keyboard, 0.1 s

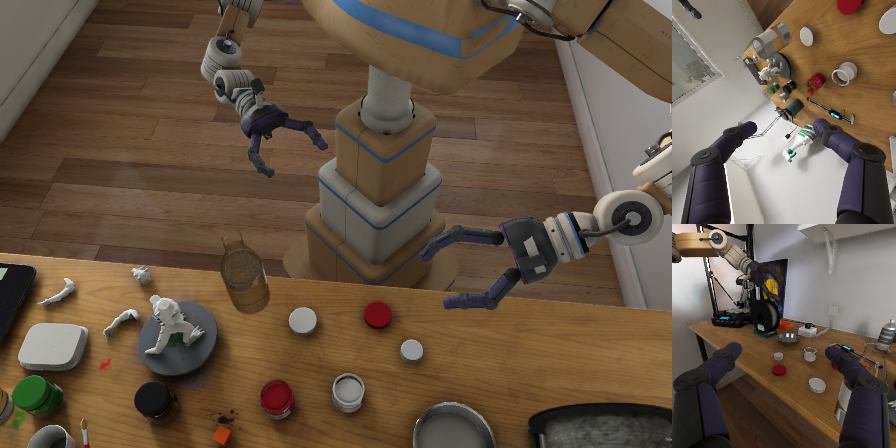R -76 647 601, 56 1 -83, -83 1 -56, 95, tips 0 -56 146, 0 55 147. L 144 588 321, -87 50 -8, 46 73 -51, 63, tips 0 41 146, 0 -38 147. Camera 882, 0 82 57, 100 0 0

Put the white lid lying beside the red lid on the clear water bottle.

R> d4 f4 s5 e1 L> a1 f15 k9 e5 l4 x24 thumb 0 -15 -2 index 0 18 -4
